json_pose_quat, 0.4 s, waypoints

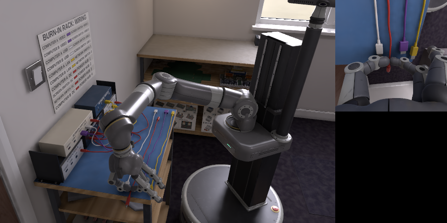R 652 200 12, -12 7 -99, -84 53 14, 0, tips 0 -16 157, 30 101 173, 0 6 160, -30 102 174. Base. Camera 811 855 756, -34 -78 -52, -92 38 3
{"arm": {"position": [0.652, 0.200, 0.012], "rotation": [0.035, 0.482, -0.873, -0.060], "gripper": 0.000, "thumb": [0.000, -0.016, 0.157], "index": [0.030, 0.101, 0.173], "middle": [0.000, 0.006, 0.160], "ring": [-0.030, 0.102, 0.174]}, "base": [0.000, 0.000, 0.000]}

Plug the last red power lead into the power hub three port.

{"arm": {"gripper": 0.015, "thumb": [0.000, -0.020, 0.158], "index": [0.030, 0.125, 0.157], "middle": [0.000, 0.018, 0.160], "ring": [-0.030, 0.120, 0.161]}}
